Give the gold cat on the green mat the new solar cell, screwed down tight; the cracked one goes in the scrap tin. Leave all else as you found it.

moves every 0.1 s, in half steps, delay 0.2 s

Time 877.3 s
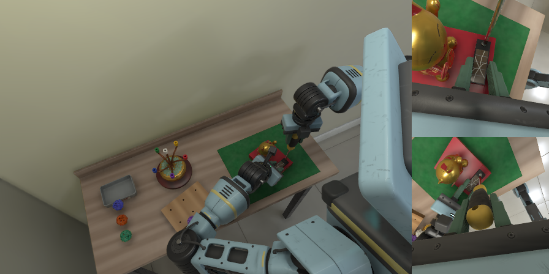C558 R564703364500600498600500496033e638653386 L557741358557570544561500421025e476698275

R499500502500608500500
R499500502500610500500
R500500500500610500500e501484498
R500500500500610500500
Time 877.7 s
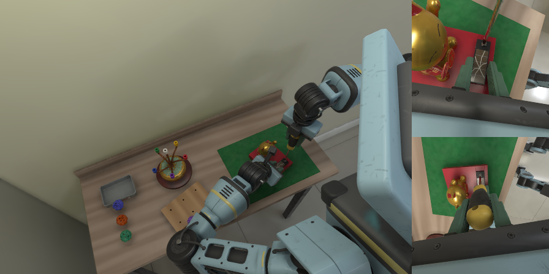C558 R564703364498600499564501423033e639651386 L557741358557570544561500421025e475698275

R500500500500608500500
R502500501499608502500
R501498503499610502500
R501498503498610499500
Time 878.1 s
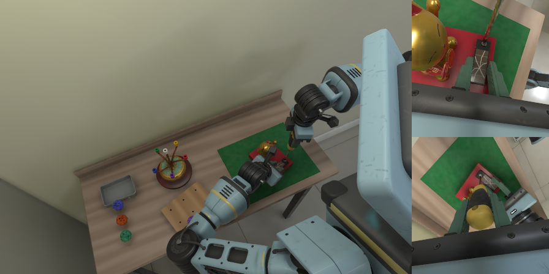C558 R564703364499600501487501401033e639648386 L557741358557570544561500421025e475698275

R500500500498608499500e495486496
R502500501500608500500
R502500501500608500500
R503500499500600500500
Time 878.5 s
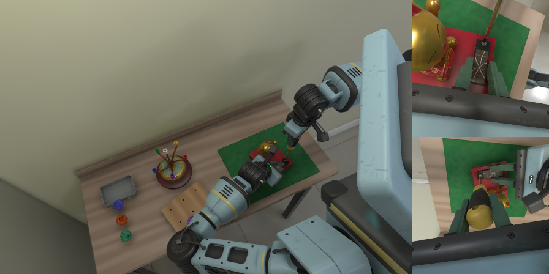C558 R564703364500600502418501443033e638646385 L557741358557570544561500421025e475699275

R501500498500586500500
R500506500500552500500
R500514500
hold
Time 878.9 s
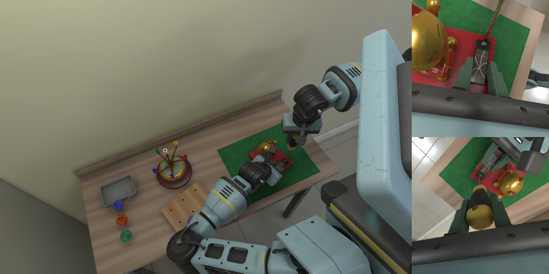C558 R564703364501600502401501514033e638644385 L557741358557570544561500421025e475699275

R502506501498500499500
hold
hold
R500506500500476500500
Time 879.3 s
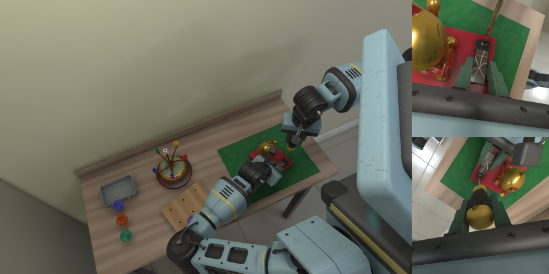C558 R564704364501600502402500522033e638644385 L557741357557570544561500421025e475699275

R500506500500448500500
R500506500501420498500e504504501
R500506500501400498500
R499506502500390500500
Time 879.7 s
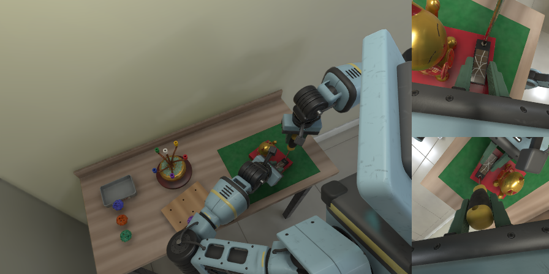C558 R564704364500600502400500504033e638645385 L557741357557570544561500421025e475699275

R499506502500390500500
R498506499500390500500
R498506499502390501500
R498506499502388501500
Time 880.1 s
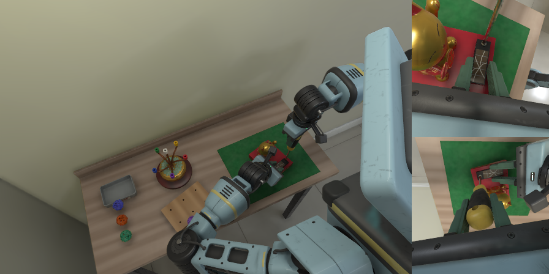C558 R564704364499600502427500432033e639647385 L557741357557570544561500421025e476698275

R498506499500388500500
R498506499500390500500
R498506499500390500500
R499506497499388502500
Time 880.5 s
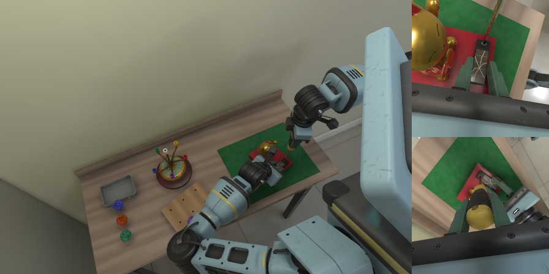C558 R564704364499600501501501400033e639650386 L557741357557570544561500421025e476698275

R499506497499388502500e501510503
R499506497499390502500
R499506497499390502500
R501506498499388502500
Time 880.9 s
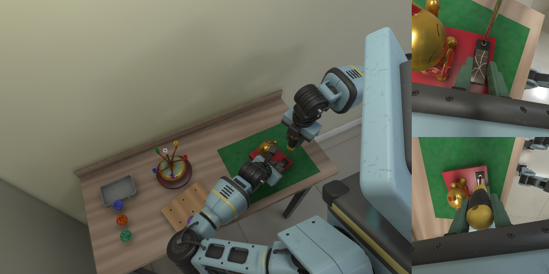C558 R564704364499600499575500433033e639652386 L557741357557570544561500421025e476698275

R501506498499388502500
R501506498500390500500
R501506498498394499500e500502500
R501506498498410499500
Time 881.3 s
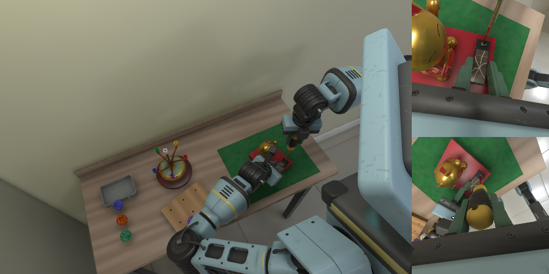C558 R564704364500600499599500510033e638654386 L557741357557570544561500421025e476698275

R501506498498434499500
R501506498498464499500
hold
hold
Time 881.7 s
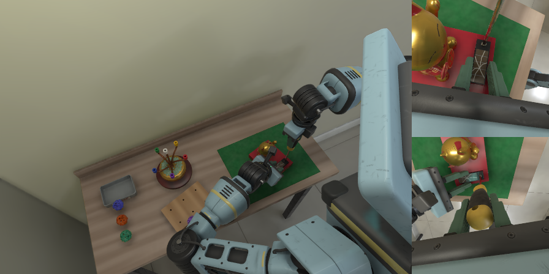C558 R564704364501600499573500569033e638653386 L557741357557570544561500421025e476698275

L500500500500500500511
hold
hold
hold
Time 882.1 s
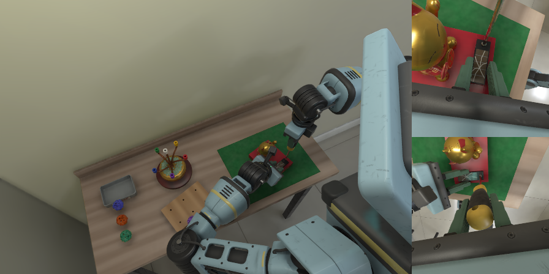C558 R564704364501600499569500572033e638654386 L557741357557570544561500421026e476698275

R500502500 L500498500
R501482503 L501480503500498500500
R505456510 L505464504500492500492
R512438535 L512470507501482498500
R520436559 L519486512501474498500
